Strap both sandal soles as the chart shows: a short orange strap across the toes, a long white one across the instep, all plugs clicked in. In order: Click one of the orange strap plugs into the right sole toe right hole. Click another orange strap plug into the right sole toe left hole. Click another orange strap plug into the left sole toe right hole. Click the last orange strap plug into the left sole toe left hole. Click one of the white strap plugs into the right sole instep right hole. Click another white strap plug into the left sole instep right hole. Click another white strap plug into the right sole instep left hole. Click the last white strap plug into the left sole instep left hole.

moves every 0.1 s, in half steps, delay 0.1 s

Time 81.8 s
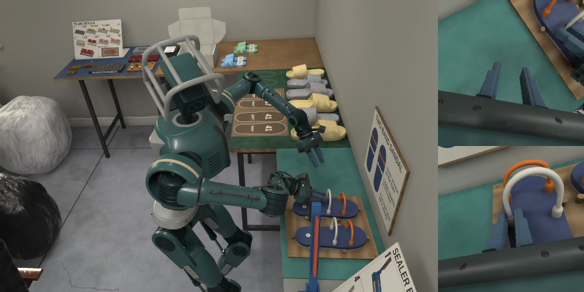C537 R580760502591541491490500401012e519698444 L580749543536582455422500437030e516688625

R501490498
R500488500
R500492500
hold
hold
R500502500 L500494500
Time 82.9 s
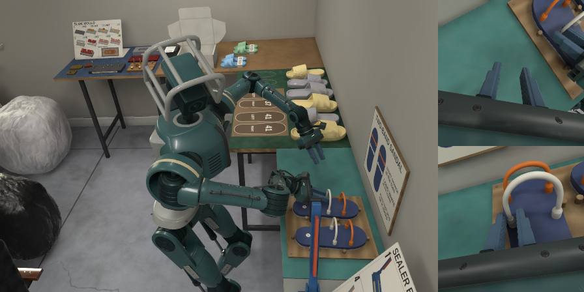C537 R580759502590542491490500401021e519697443 L580744543536582455422500437030e516687625

L500468500
R498498499 L500480500
R489492500499500502500e503488499 L500492500
R477484500500500504500e504482495
R456470498502500507500
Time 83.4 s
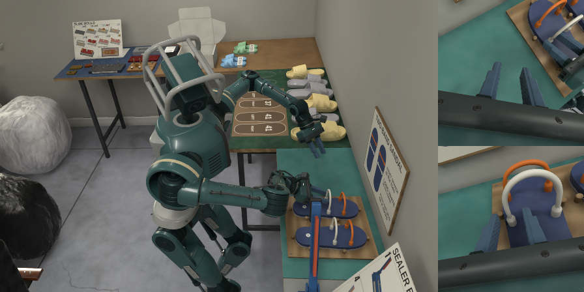C537 R579759502590543491490500401035e519697443 L580737543536582455422500437030e515686626

R442456495501500509500
R436442489501500513500 L500498500
R439434479502500518500
R452430474502500518500
R466434470502500518500
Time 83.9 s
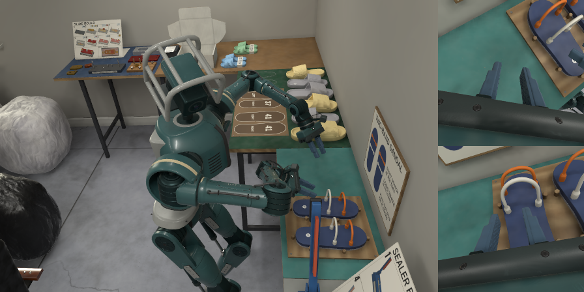C537 R565747499585552492490500401035e520687435 L580736543536582455422500437030e515686626

R481448476501500515500
R491466484500500511500
R496484492
hold
hold
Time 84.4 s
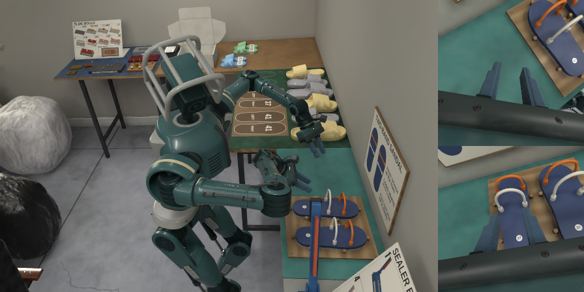C537 R560735494578562492490500401035e518679426 L580736543536582455422500437030e515686626

hold
hold
hold
hold
hold
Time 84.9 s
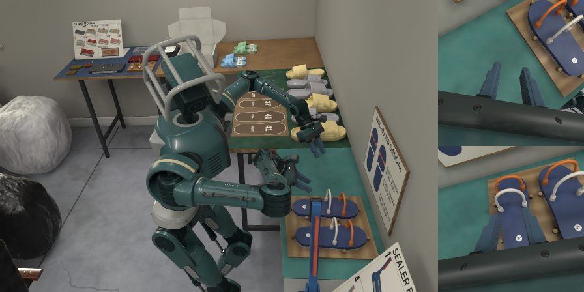C537 R560735494578561492490500401035e518679427 L580736543536582455422500437030e515686626

hold
hold
hold
hold
hold
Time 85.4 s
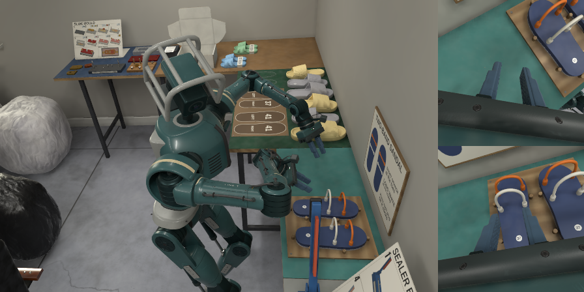C537 R560735494578561492490500401035e518679427 L580736543536582455422500437030e515686626

done
